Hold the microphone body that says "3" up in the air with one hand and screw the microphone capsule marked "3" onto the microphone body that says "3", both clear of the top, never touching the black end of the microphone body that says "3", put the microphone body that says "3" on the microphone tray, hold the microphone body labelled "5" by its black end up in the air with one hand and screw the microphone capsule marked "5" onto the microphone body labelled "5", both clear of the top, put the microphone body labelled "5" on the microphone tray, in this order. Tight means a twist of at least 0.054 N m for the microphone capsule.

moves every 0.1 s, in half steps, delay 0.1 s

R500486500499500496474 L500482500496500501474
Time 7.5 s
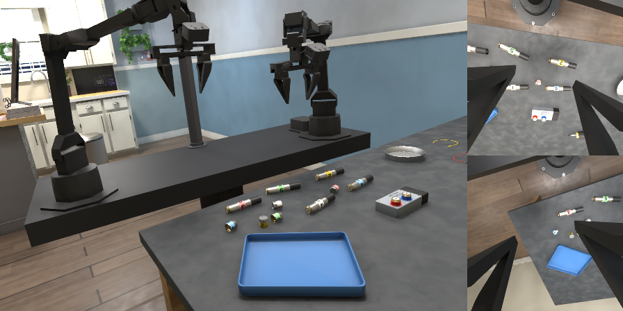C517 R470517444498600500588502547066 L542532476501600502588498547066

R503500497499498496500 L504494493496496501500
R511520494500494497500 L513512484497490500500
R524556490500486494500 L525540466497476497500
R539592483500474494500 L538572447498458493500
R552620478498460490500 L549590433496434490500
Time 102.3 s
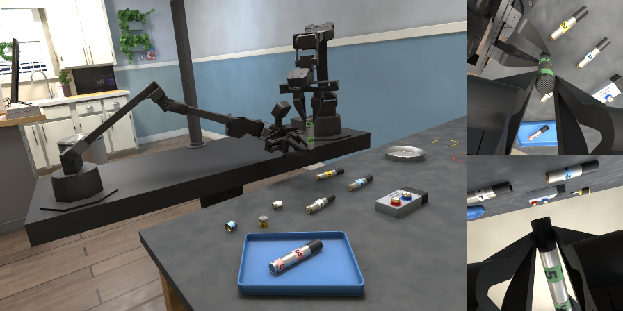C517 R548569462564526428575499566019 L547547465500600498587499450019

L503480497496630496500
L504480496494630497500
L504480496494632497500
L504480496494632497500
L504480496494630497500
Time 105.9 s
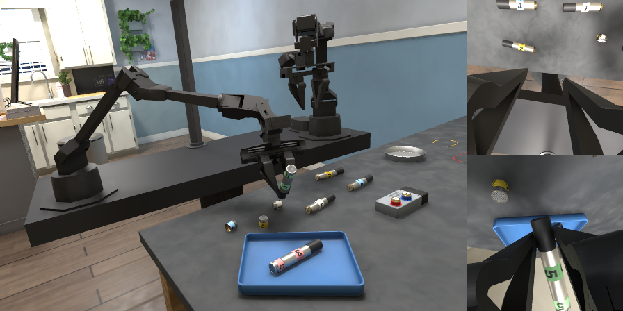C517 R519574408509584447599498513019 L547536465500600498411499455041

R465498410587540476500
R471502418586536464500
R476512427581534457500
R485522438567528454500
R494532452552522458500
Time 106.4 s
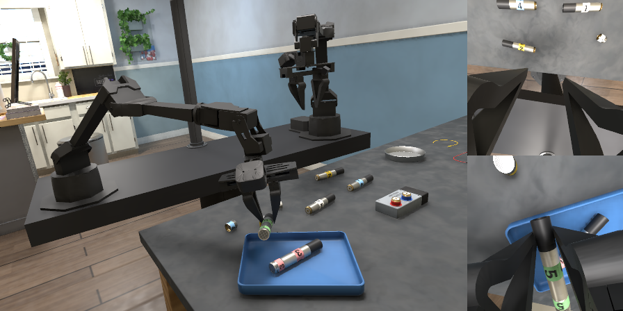C517 R510581391517599501597484482019 L547536465500600498411499455041

R500536472532514470500
R506528491
R508512500
R510500501
R507492498
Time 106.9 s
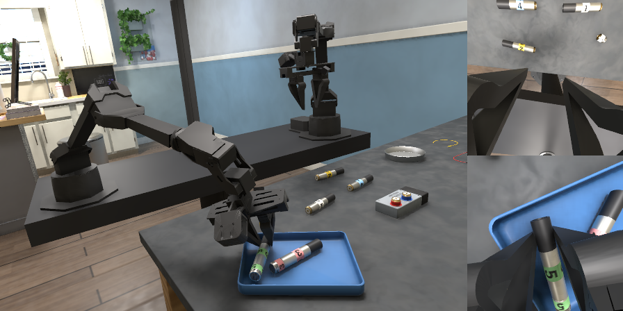C517 R508589387532593517592474470019 L547536465500600498411499455041

R506488497499500496500
hold
hold
R513478498497500494511
R518472498
R518470498
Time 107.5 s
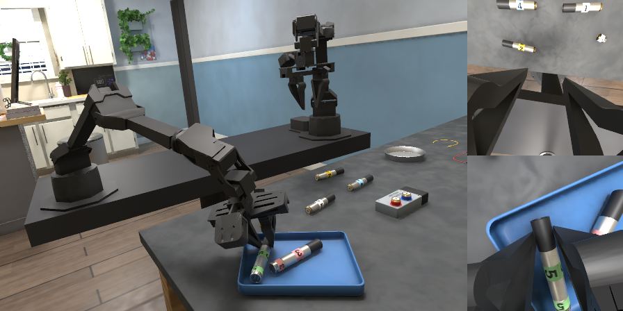C517 R509589387532593517591474469030 L547536465500600498411499455041

R516468498
R508446497496500493500
R499420496494500492500
R486390497
R472360500
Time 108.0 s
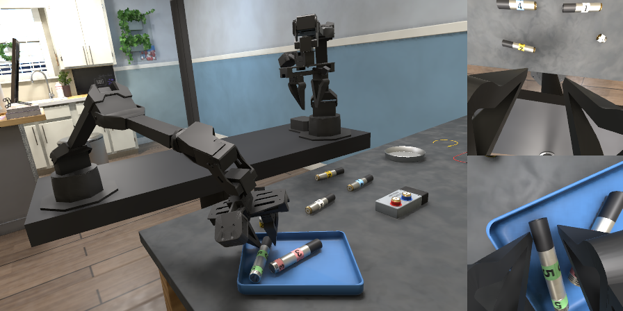C517 R508588387532593517592475469030 L547536465500600498411499455041

R459350505
R446356506493500493510 L501482496
R442370511
R445386513
R456408513496500493500
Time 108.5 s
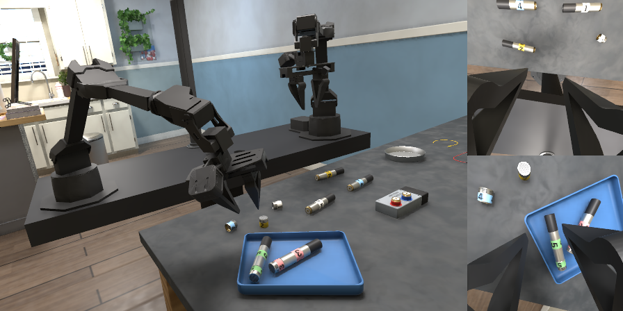C517 R500568390532593516592473470040 L547536465500600498411499455041

R469426509
hold
R490452499
R496458496
hold
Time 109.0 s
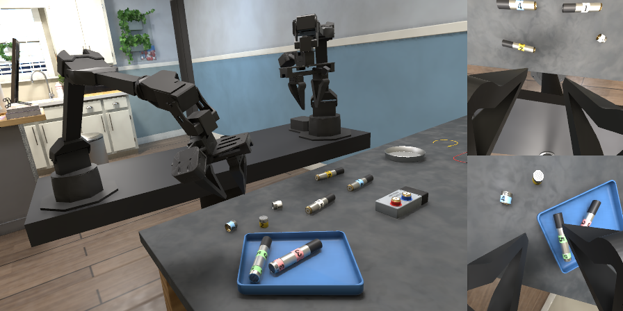C517 R495563393532593517592474470040 L547536465500600498411499455041

hold
hold
hold
hold
hold
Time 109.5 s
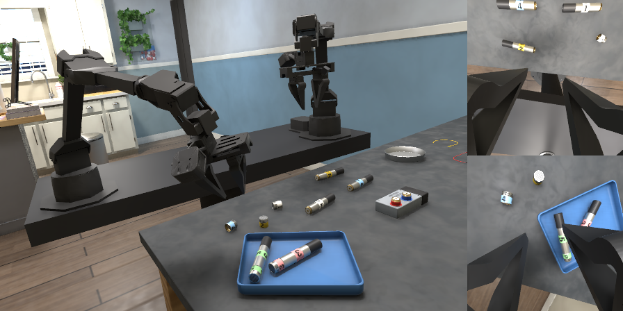C517 R495563393532593517592474470040 L547536465500600498411499455041

hold
hold
hold
hold
hold
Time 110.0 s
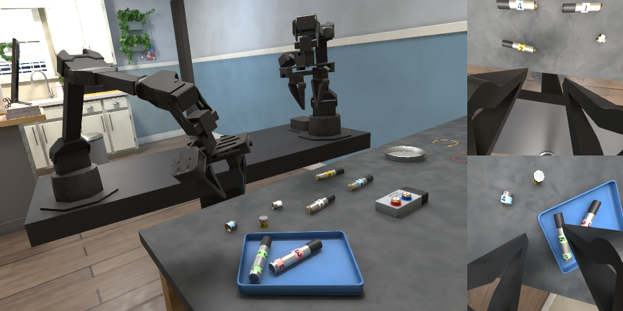C517 R495563393532593517592474470040 L547536465500600498411499455041

done
